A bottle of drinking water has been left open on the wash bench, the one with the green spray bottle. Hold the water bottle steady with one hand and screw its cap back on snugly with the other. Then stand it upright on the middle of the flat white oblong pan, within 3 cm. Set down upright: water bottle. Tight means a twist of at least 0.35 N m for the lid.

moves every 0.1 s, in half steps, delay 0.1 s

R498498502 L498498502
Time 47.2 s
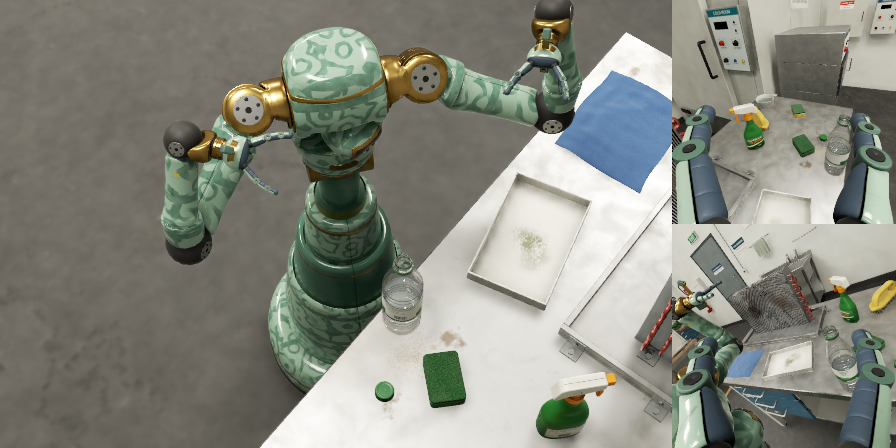C561 R461845472596507474473543414083t500451596i500549597e412902467 L569837499474507404405514527083t500550596i500451597e587895531

R498492502e468496518 L498492502
R496478504e423478549 L498478504e501482510
R495464505e405456568 L496462504e500468514
R496458504e415442568 L495456505e499460512
R500460502e435440560 L496460502e499464508
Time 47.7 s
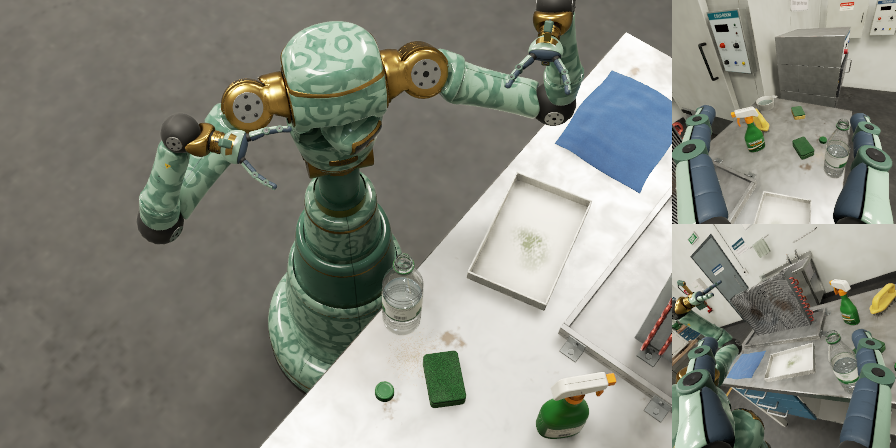C561 R460839473596507474473543414083t500450596i500549597e395893479 L569830500474507404405514527083t500550596i500451597e588889534

R500472500e450452550 L500474500e499476506
R500490500e466472536 Le498492504
Re484490518
hold
hold
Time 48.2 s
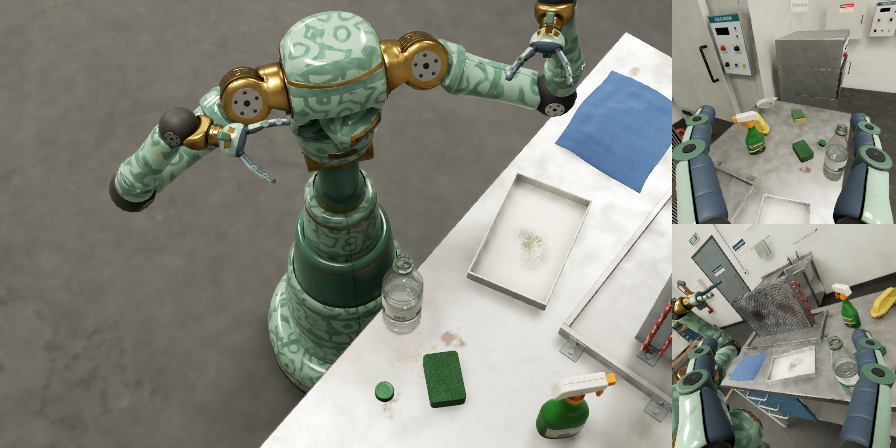C561 R461836472596507474473543414083t500450596i500549597e387886487 L569827499474507404405514527083t500550596i500451597e587886535

R502504496500502502500t500506500i500491500 L498502500
R507510487500502504500t500512500i500488500 L496506498502502500500
R517522474499506508500t500511500i500489500 L493514495502504498500
R526534463499510510500i500499500 L491522491504508498500
R534546448500512514500t500510501i500482500 L488530487506510499500
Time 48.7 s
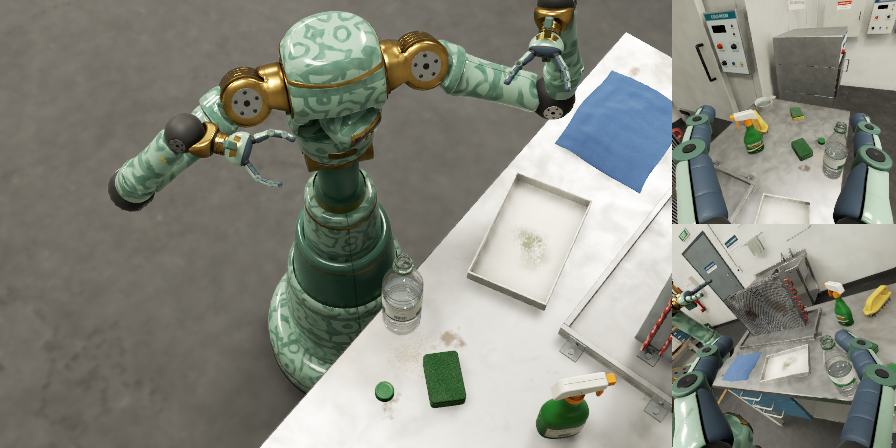C561 R464840467595512470467542415065t500462597i500538597e387885487 L568830497471509405406514530083t500550596i500451597e586888533

R541554437502514518500t500498500i500497500 L486538484508512499500
R544556432502514520500t500499499i500499499e522496465 L484546480508514497500
R544556430500514518500t500500499i500500499 L481552476509514495500
R546558430500516518500t500501499i500503499 L481556474512516497500e479542494
R546560432500516520500t500501500 L479558474512516497500e479542511
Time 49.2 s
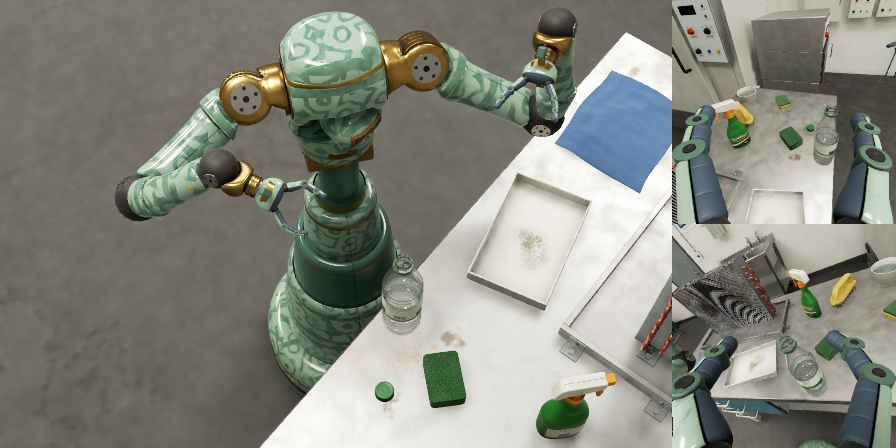C561 R476856447586528458450536421056t500465596i500532597e393885479 L564843491460518410411513543083t500550596i500451597e582898530

R546560432500516520500 L479558474510516497500e477540513
R544560432502516520500 L479556474510518497500
R543562435502516520500 L479558474512518497500
R541566439500514518500 L479558472512518497500
R538574445500514518500 L475556473510516497500
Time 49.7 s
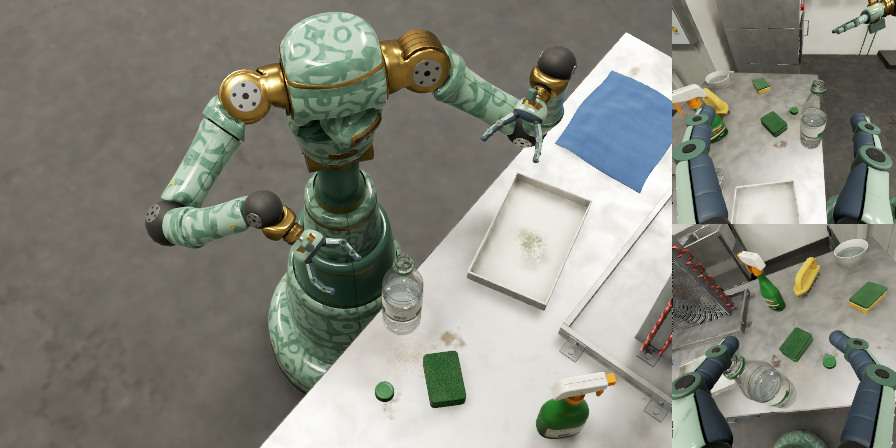C561 R488873429573543447434526430059t500465596i500534597e408890469 L558859483447528420419511558083t500550596i500451597e575908531

R535582452500516520500 L473554473509516495500
R530586460500516520500 L473552473511516495500
R526590467500516518500 L470552471512518497500
R521596475502516518500 L468552470510518497500
R518598484502514518500e531530504 L466548470510516497500
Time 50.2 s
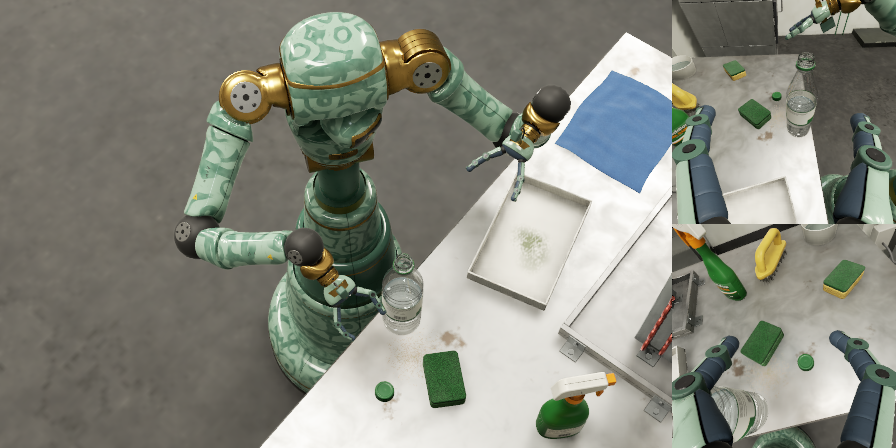C561 R496898418556556439421514440059t500465596i500534597e419899468 L551874475436537433430507571083t500550596i500451597e569915531

R513600492500514518500e527530509 L464546470512516497500
R510602499500516518500e528534513 L460542470512516497500
R506602503500514518500 L463536474508514497500
R506598503502510514500 L467528478508512497500
R504586504501506508500 L472520481506510497500
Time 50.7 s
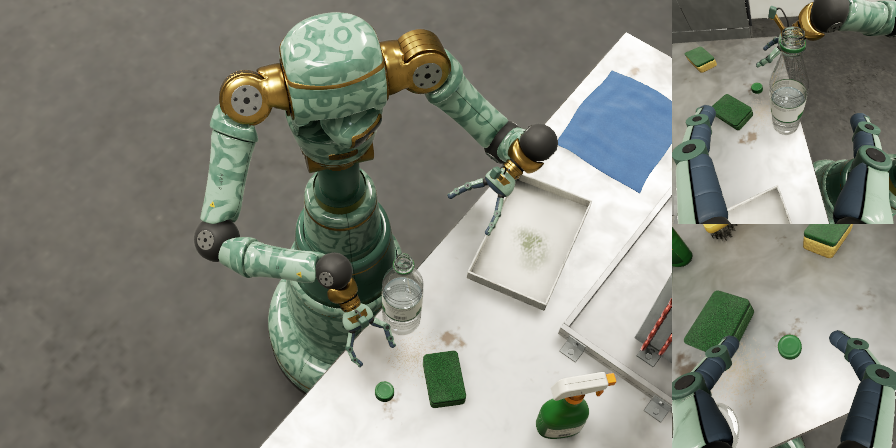C561 R499925417538564433413501451059t500465596i500534597e426908472 L541885468429545446440502580083t500550596i500451597e566917528

R502570504 L476514485504508498500
R500548504 L483510492
R500530502 L488506497502502500500
hold
R498502502 L498498500
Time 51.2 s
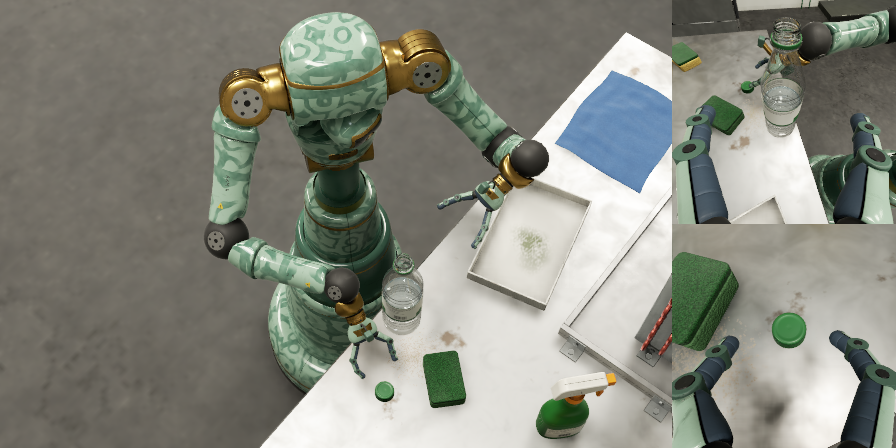C561 R500937417537564433413500451059t500465596i500534597e428913475 L538888465427547450444500583083t500550596i500451597e565917526

hold
hold
hold
hold
R498496502 L496498504
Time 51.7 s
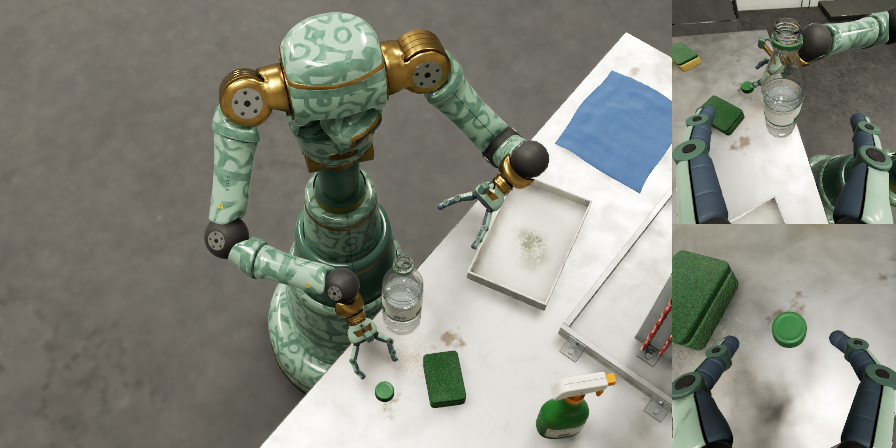C561 R500938417537564433413500451059t500465596i500534597e428913475 L538888465427547450444500583083t500550596i500451597e565917526

R496496502
Re497492494 L496496504
hold
hold
hold
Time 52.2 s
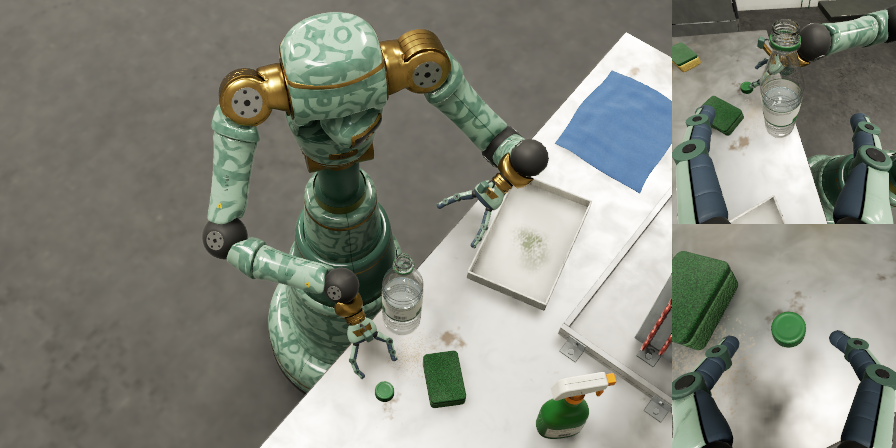C561 R499937417537564433413500451059t500465596i500534597e427912475 L537888465427547450444500583083t500550596i500451597e565917526

R500500500t500504500i500493500 L494508499
R500504498t500514499i500480498 L490520497
R501510494t500506500i500491500 L481538492e474520505
R505518491t500498500i500504500 L472554487
R506524485 L468566482
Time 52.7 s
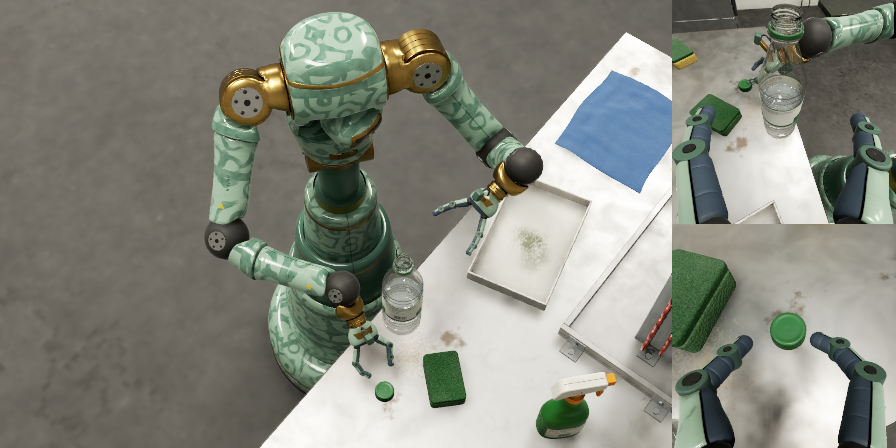C561 R500940415537564433413500452041t500472596i500524596e429912475 L534896463427546450444500583083t500550596i500451597e560921528

R506528483i500508500 L463572478
R506528485i500504500 L459572475
R505526489 L452568471
R503520494 L448558468e457518491
R502516496 L446546468e457516481
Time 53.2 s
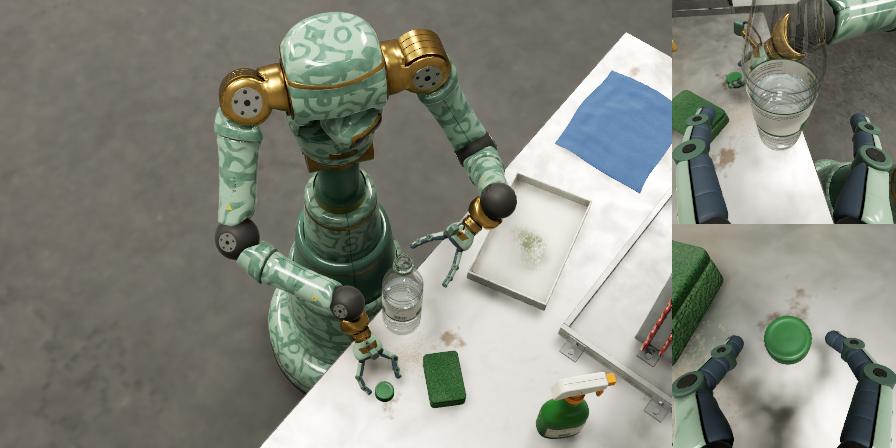C561 R502947411537564433413500452053t500468596i500532597e434913475 L523914455427546450444500583083t500550596i500451597e550927530

R502512496 L450530472e467510478
R502512498 L459518477e477504479
R500508500 L470510483e484500482
R500506502 L478504488e488500485
L489502495e493500491
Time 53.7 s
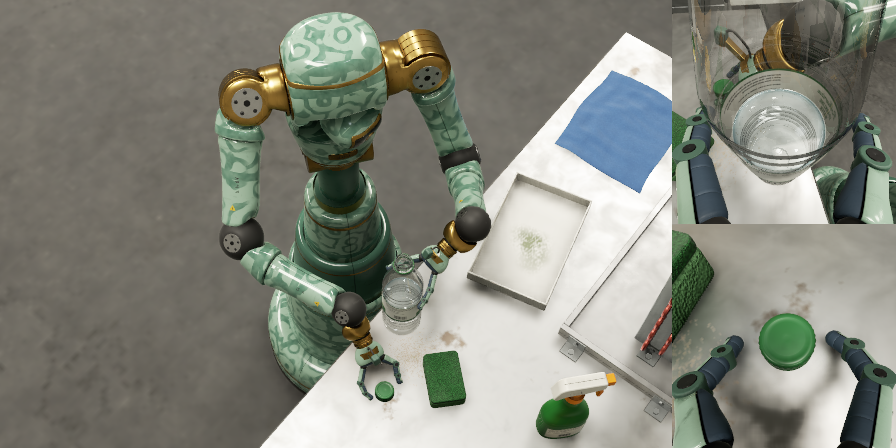C561 R503950410537564433413500451053t500468596i500532597e435914475 L513919449427547450444500583083t500550596i500451597e544929526

R498500502
hold
hold
L498498502
hold
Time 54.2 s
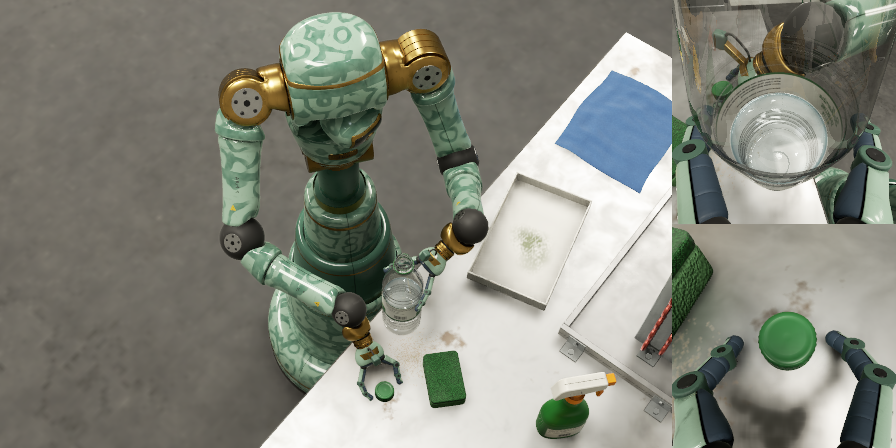C561 R503951410537564433413500451053t500468596i500532597e435914475 L513920449427547450444500583083t500550596i500451597e543929526

Rt500512500i500488500 Lt500491500i500512500
Lt500488500
Rt500511500i500488500 Lt500489500i500511500
Rt500503499i500493499 Lt500492500i500496500
Rt500510497i500483495 Lt500498501i500509502
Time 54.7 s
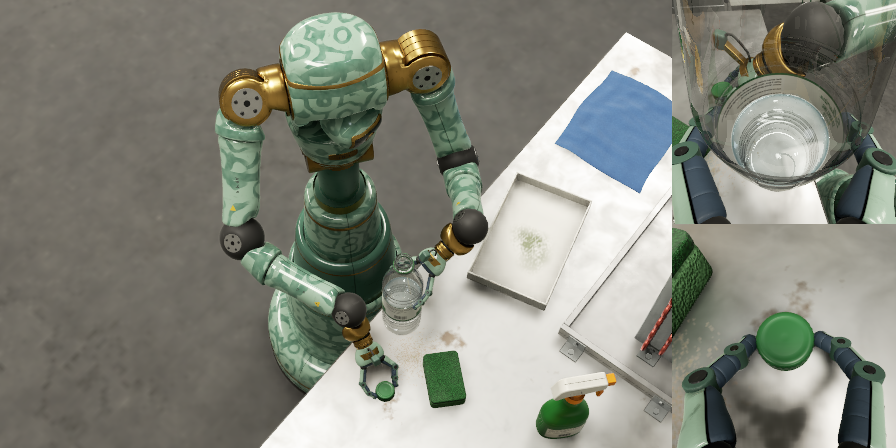C561 R503951410537564433413500451035t500478597i500523597e435914475 L513920449427547450444500583072t500539597i500457596e543929526

Rt500517494i500473490 Lt500492502i500525501
Rt500520493i500472488 Lt500485502i500538497
Rt500521492i500471487 Lt500481501i500537497
Ri500471488 Lt500478499i500535495
R498498502
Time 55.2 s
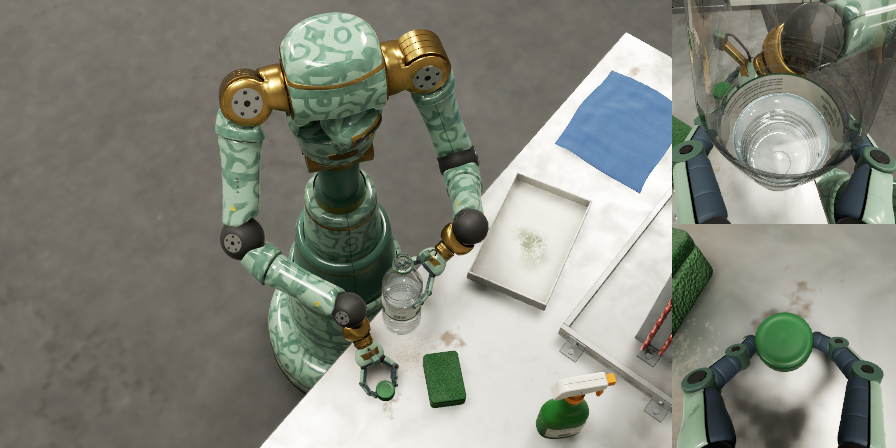C561 R503951410537564433413500451031t500479596i500521596e435914475 L513920449427546450444500583068t500539597i500460597e543929526

Rt500520493
Lt500480500
hold
hold
R498492502
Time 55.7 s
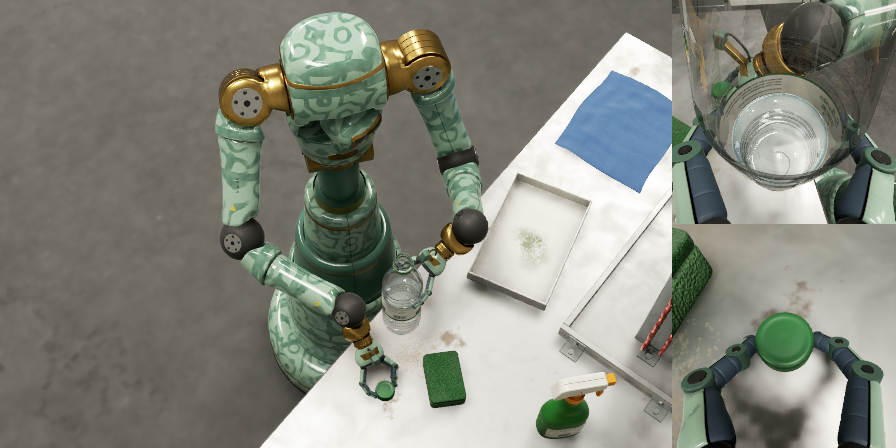C561 R503951410537564433413500451032t500479596i500521597e435914475 L513920449427547450444500583067t500538597i500460597e543929526

R498482504
R497464506
R497442510
R497424512e482476482
R495414513e481470478
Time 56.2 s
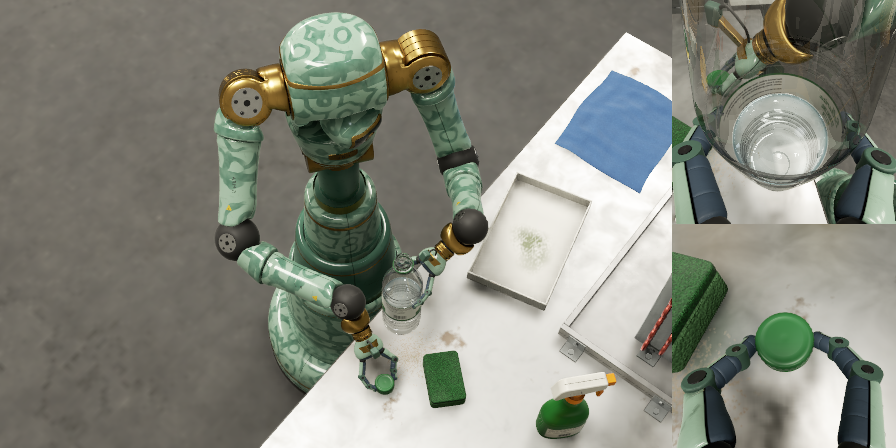C561 R502939412537564433413500452032t500479596i500521597e432911473 L513920449427547450444500583067t500539597i500460597e543929526

R495414513500492500500
R495422513500480500500
R495430511500470500500
R495432509500464500500
R497432508500462498500
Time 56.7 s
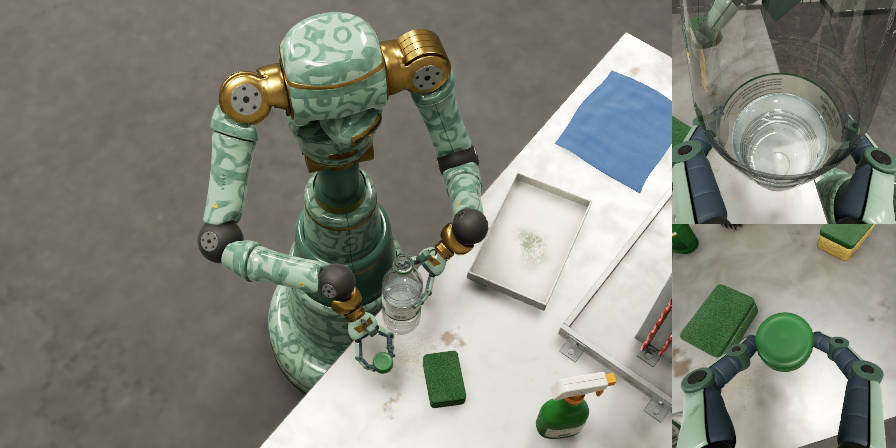C561 R501919414549565442424500435031t500479596i500521597e425902468 L513920449427547450444500583067t500539597i500460597e543929526

R497432508500462498500
R495432511500462500500e480452480
R495434511500462500500
R495434513500462500500
R496434515500462500500
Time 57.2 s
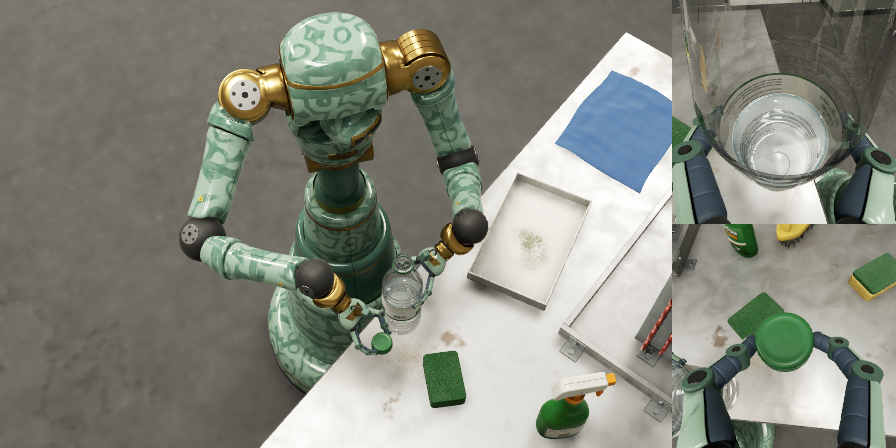C561 R501901417567564462451500413032t500479596i500521597e420891464 L513920449427547450444500583067t500539597i500460597e543929526

R494438521500460500500
R491440529500462500500
R489448542500462500500
R488456550500462500500
R486466556500462500500
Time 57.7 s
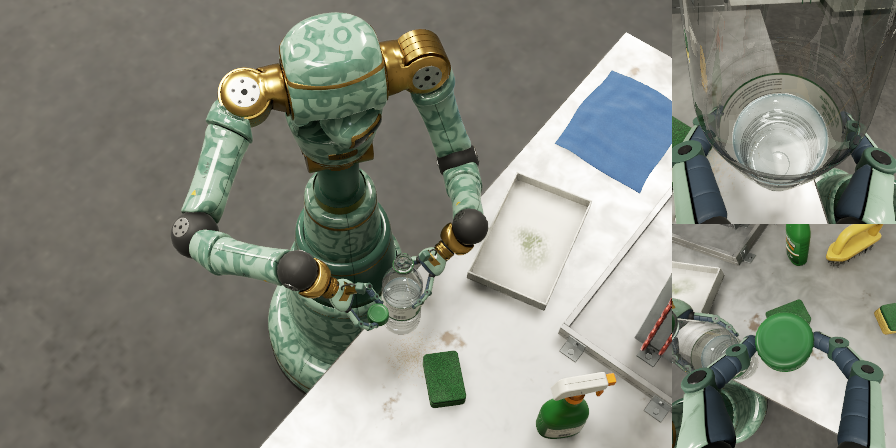C561 R499887425576564488485500401032t500479596i500521597e418885462 L513920449427547450444500583067t500539597i500460597e543929526

R485476560500462500500
R485486562500462500500
R485490562500462500500
R486492554500468500500
R491494539500478500500
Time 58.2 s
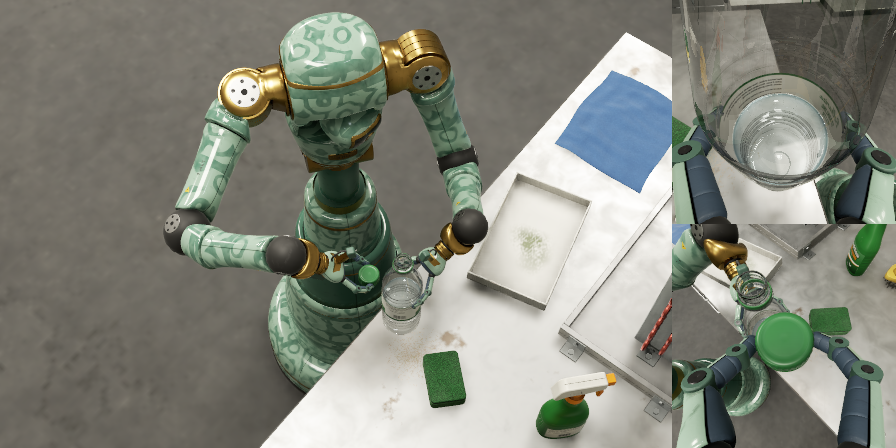C561 R495883441575564514518500402032t500479596i500521597e414885464 L513920449427547450444500583067t500539597i500460597e543929526

R495498525500486500500
hold
hold
hold
Ri500470486
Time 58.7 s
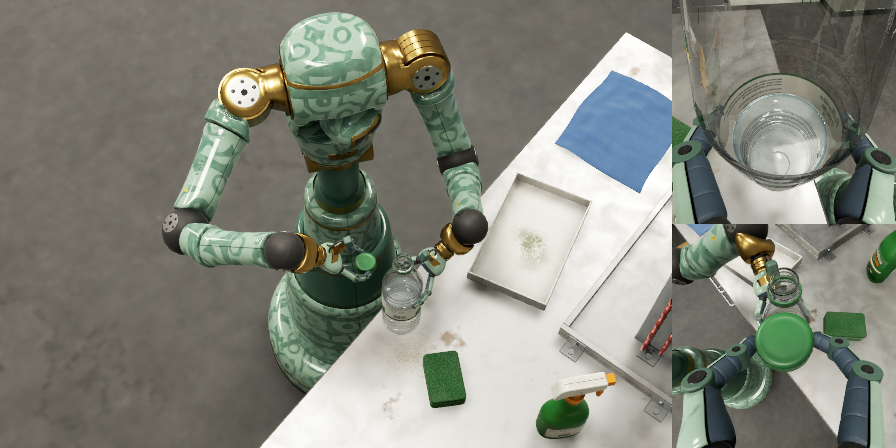C561 R494883444574564518524500403032t500479596i500521597e414885464 L513920449427547450444500583067t500539597i500460597e543929526

hold
R502498504
hold
hold
hold
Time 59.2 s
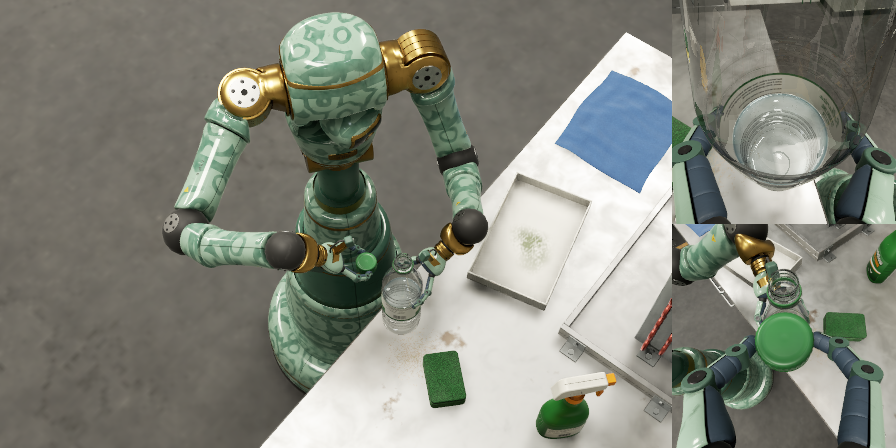C561 R495883444574564518524500403031t500479596i500521596e414885464 L513920449427547450444500583067t500539597i500460597e543929526

R509500505
R521500508
R534502512
R544502515
R550502516
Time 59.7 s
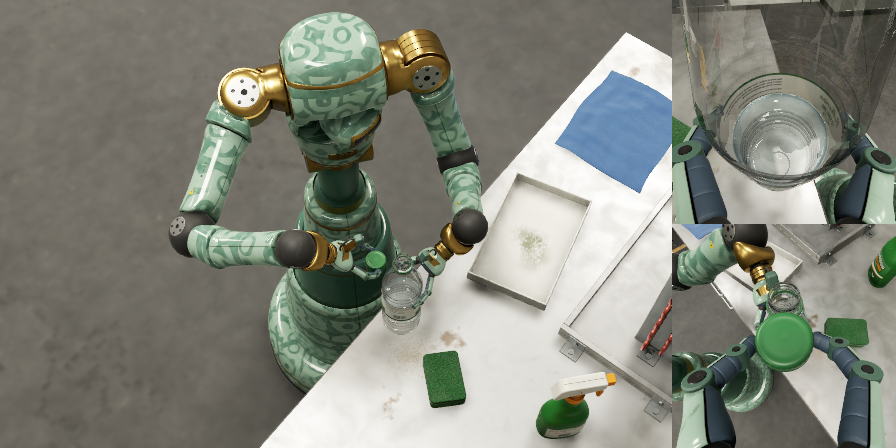C561 R501883446574564518524500403031t500479596i500521596e419885462 L513920449427547450444500583067t500539597i500460597e543929526

R550502514
R542508513e529498491
R531516510
R517516506
R505514505
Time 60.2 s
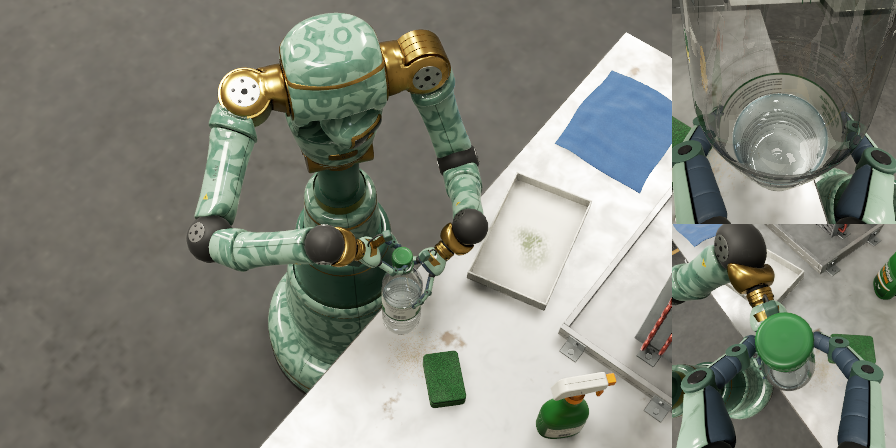C561 R511887448574564518524500403031t500479596i500521596e426886460 L513920449427547450444500583067t500539597i500460597e543929526

R498512504
R498512502500502500500
R498508502500512500500
R498502504500522500500
R501502506500530500500
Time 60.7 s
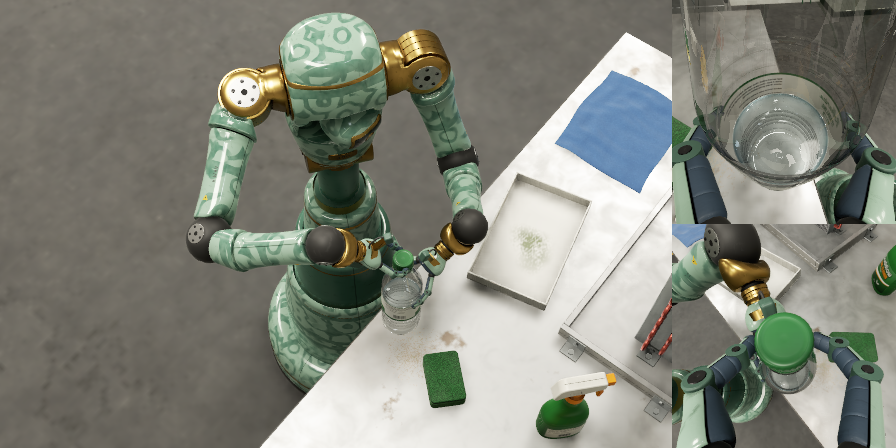C561 R511889448576564512516499401031t500479596i500521596e424887461 L512920449427547450444500583067t500539597i500460597e543929526

R501502506500530500500
R500502504500520500500
hold
hold
Rt500515496i500477492 Lt500476499i500540493
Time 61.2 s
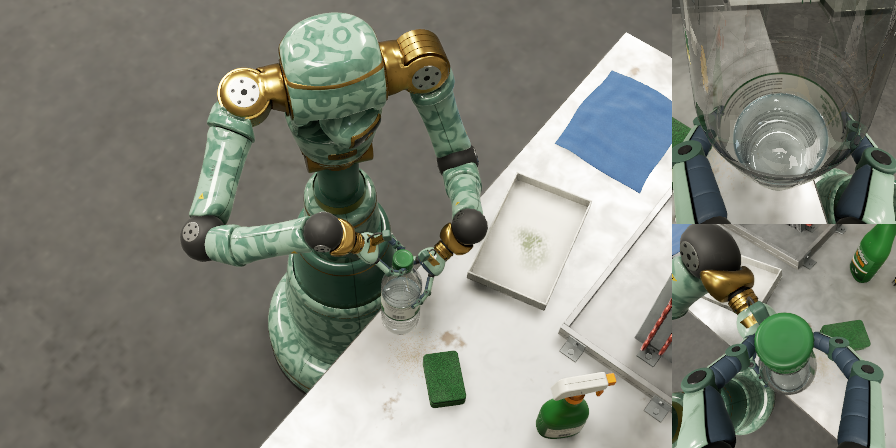C561 R511889448577564501502499400031t500479596i500521596e422887461 L512920449427547450444500583067t500539597i500460597e543929526

Rt500505499i500492498 Lt500471497i500546489
Rt500499500i500501500 Li500547488
Rt500497500i500503500 Lt500470497
Rt500495500i500504500
Rt500489500i500511500
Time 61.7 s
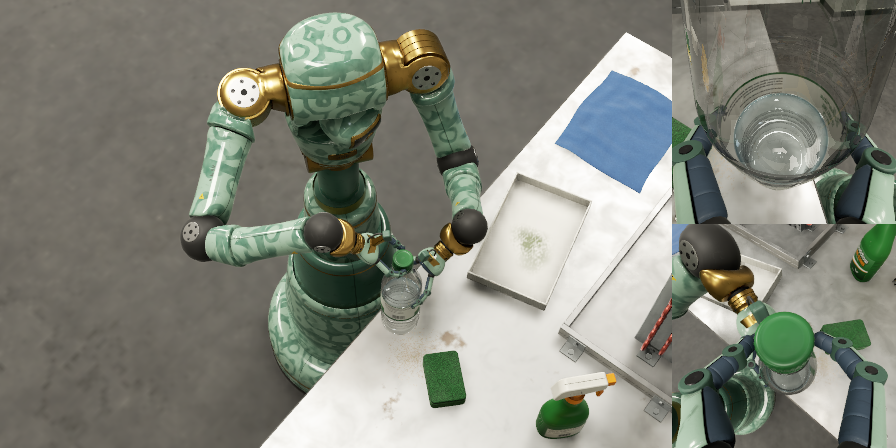C561 R511889448577564501502500400038t500475596i500524596e422887461 L512920449427547450444500583066t500538597i500461597e543929526

R500498504t500491500i500509500
hold
Ri500502500
hold
hold
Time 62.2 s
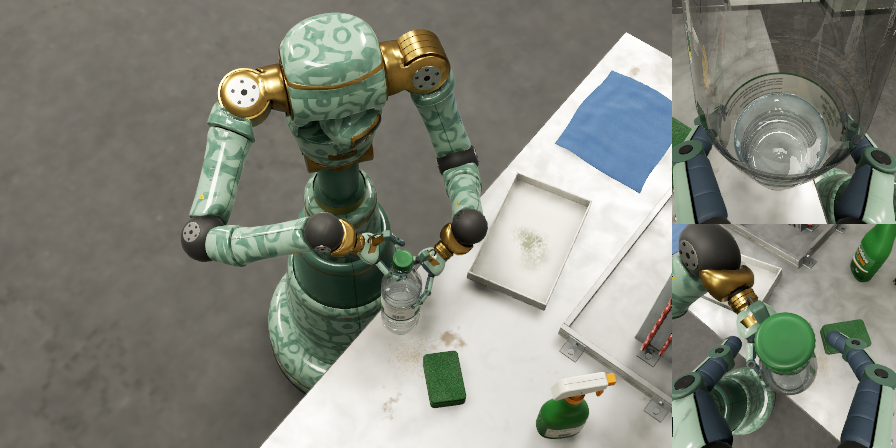C561 R511889448577564501502500400055t500467596i500533596e423887461 L512920449427547450444500583066t500538597i500461597e543929526

hold
R500498504500500502500
R500498504501500508500
R502496502500500516500
R502494502499500526500
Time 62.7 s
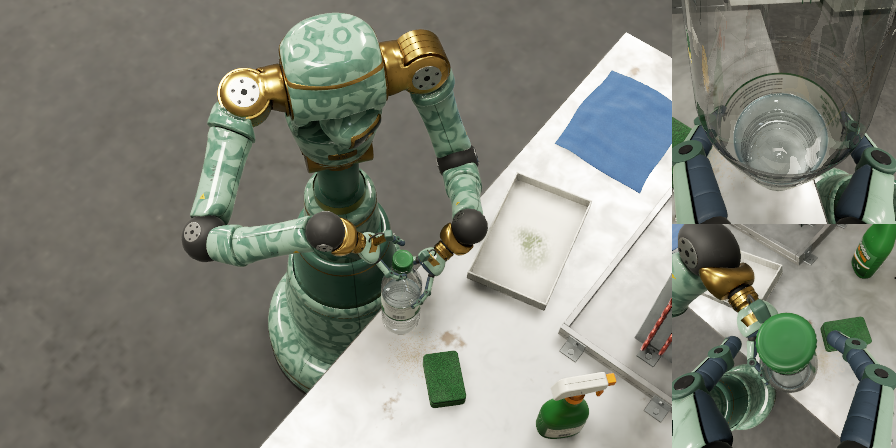C561 R511889448573568501502500400055t500467596i500533597e424885460 L512920449427547450444500583066t500538597i500461597e543929526

R504492504500500534500
R504492504500500536500 L500500504
R504492504496496535500 L500502504
R502496504485478526500
R500498504474456515500
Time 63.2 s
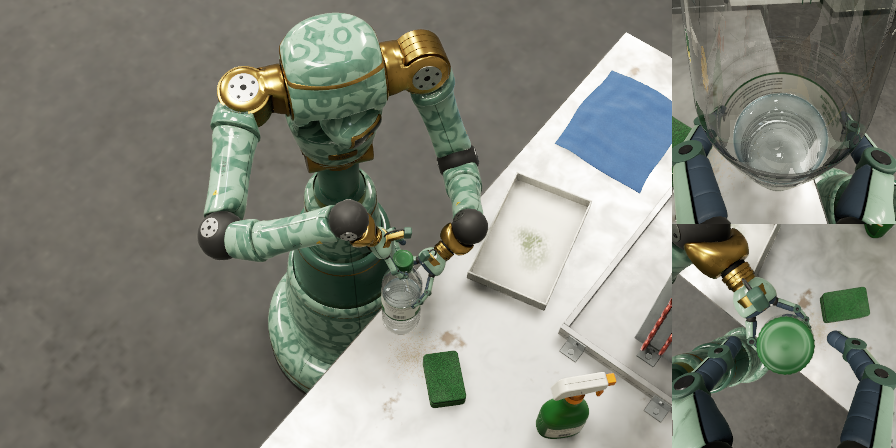C561 R512888448550587501509496400055t500467596i500533597e434876457 L513920449427546450444500583066t500538597i500461597e543929526

R498498502463432510500
R498500502457416509500
R500500502455408511500
R500498502455406511500
R500498504459404511500
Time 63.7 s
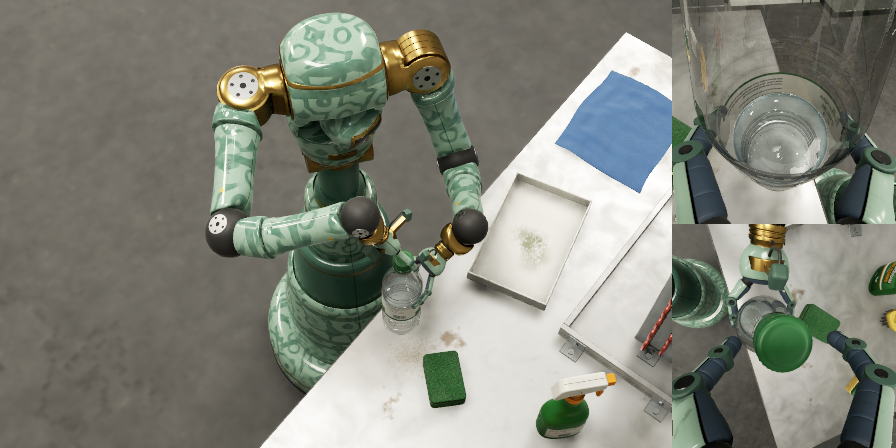C561 R512888448540592501574468440055t500467596i500533597e437872456 L513920449427546450444500583066t500538597i500461597e543929526

R500500504461404511500e514482498
R500500502463402512500
R498498502465402512500
R500498502467402512500
R500500502469400512500
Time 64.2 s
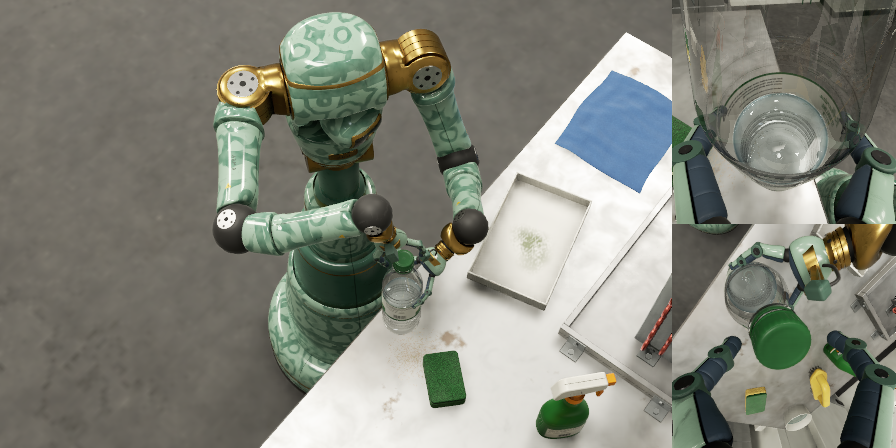C561 R512888448529596501591473531055t500467596i500533597e441868456 L513920449427546450443500583066t500538597i500461597e543929526

R500500504471398511500
R498500504475398511500
R498500502477398511500
R498498502479398513500
R500498502481398512500
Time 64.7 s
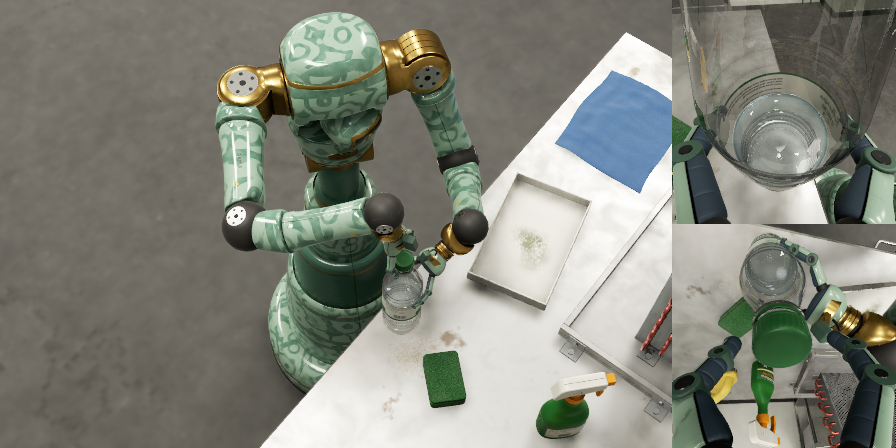C561 R512888448517598501528494596055t500467596i500533597e445866456 L513920449427546450443500583066t500538597i500461597e543929526

R500500502483398512500e518488502
R498500502485396512500
R498500504489396511500e512478501
R498500504491396511500e512472503 Le500504496
R498498502493398511500
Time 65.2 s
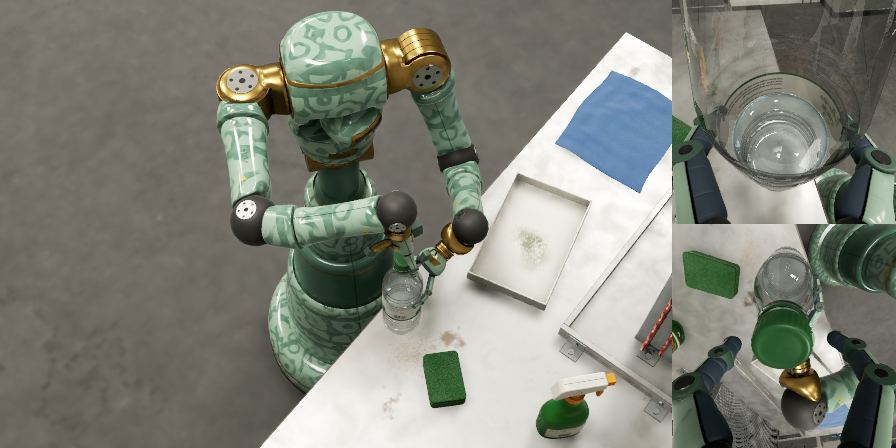C561 R512889448506600500438503578055t500467596i500533597e449861456 L513920449427546450444500583066t500538597i500461597e543929527

R498498502495412511500
R500500502499432508500
R498500502500462504500
hold
hold
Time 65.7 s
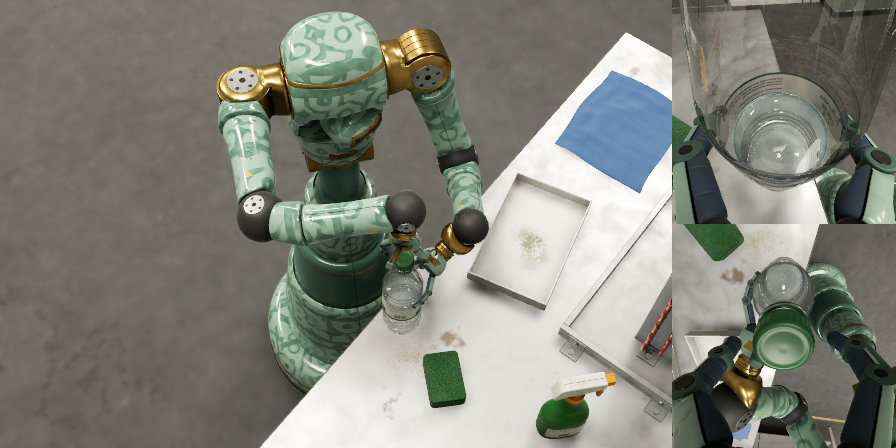C561 R512889448500600500408500538055t500467596i500533597e451860457 L513920449427546450444500583066t500538597i500461597e543929527

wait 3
R496498502
hold
R496498502
hold
hold
Rt500513500i500488500
hold
Ri500488500
Rt500499500i500495500
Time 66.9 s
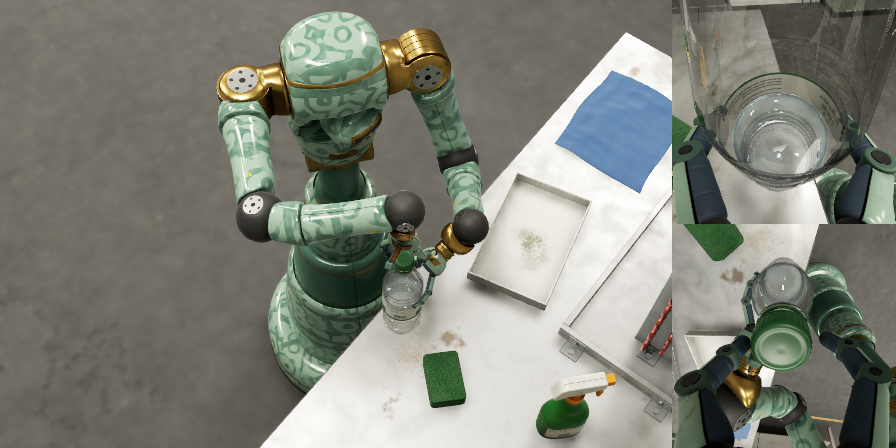C561 R512889448500600500408500538037t500476596i500524597e451860457 L513920449427546450444500583066t500538597i500461597e543929527

R496498500t500501500i500498500
Rt500519495i500475491
Rt500534483i500459471
Rt500539472i500456454
Ri500456455
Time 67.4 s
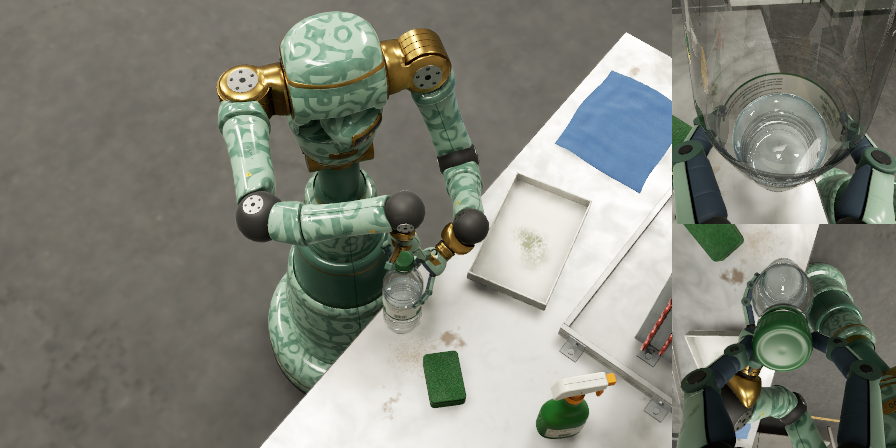C561 R512889448500600500408500538031t500478596i500520596e451861457 L513920449427546450444500583066t500538597i500461597e543929527

Rt500538472i500455454
hold
hold
hold
hold
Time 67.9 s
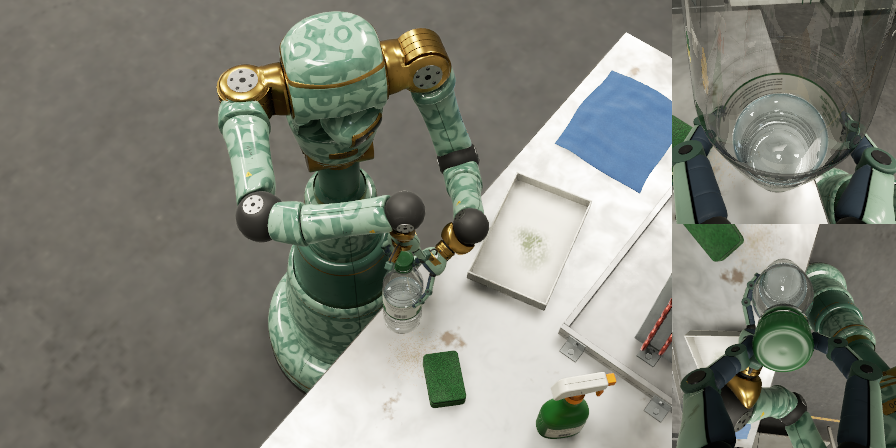C561 R512889448500600500408500538031t500479596i500520596e451861457 L513920449427546450444500583066t500538597i500461597e543929527

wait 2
R496500502498514500500e498488500
R496500502498534500500e496478502 Le499502494
R496500502500558500500
R496500502502578500500
R498500502500594500500e500490502
